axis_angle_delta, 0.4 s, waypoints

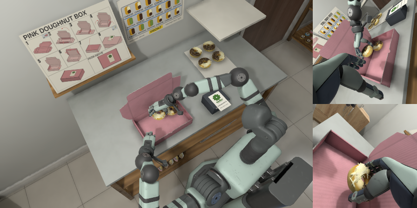R 526 105 899, 6 8 -99, 55 83 10, 76, tips 11 -3 104, 18 89 104, 3 82 105, -10 81 102. L 391 257 963, 13 -13 -98, -70 69 -18, 79, tips 13 7 104, 18 -84 106, 3 -85 106, -11 -86 102. Base. Camera 57 428 1987, 42 -28 -86, -65 -76 -7

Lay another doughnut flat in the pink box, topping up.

right position: 0.4 -0.4 -1.0; rotation: -0.11 0.04 0.99 0.5; gripper: 7.4; thumb: 0.0 0.2 0.1; index: 0.0 0.0 0.0; middle: 0.0 -0.1 0.0; ring: 0.0 -0.1 0.0
left position: 0.0 0.0 0.0; gripper: 7.8; thumb: 0.0 0.0 0.0; index: 0.0 -0.2 0.0; middle: 0.0 0.0 0.0; ring: 0.0 0.0 0.0
base: 0.0 0.0 0.0
